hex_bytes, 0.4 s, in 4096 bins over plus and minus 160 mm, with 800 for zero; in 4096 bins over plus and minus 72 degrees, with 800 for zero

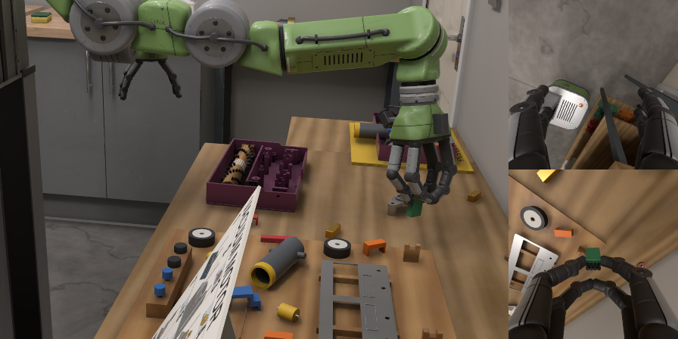R 288 414 1020, 12 97 -21, 85 0 52, 15, tips 19 -15 145, 18 16 146, -18 4 141, -18 -5 141. L -262 467 1821, 0 100 0, 95 0 31, 126, tips 18 74 147, 18 -74 147, -18 -74 147, -18 74 147. Base. Camera 524, 1 35 94, 100 -4 0

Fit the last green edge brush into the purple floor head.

D8E88669E752882492FF98008008008008008008008008008008008008047FD801800800800000800800800800800800800800800800800800800800800
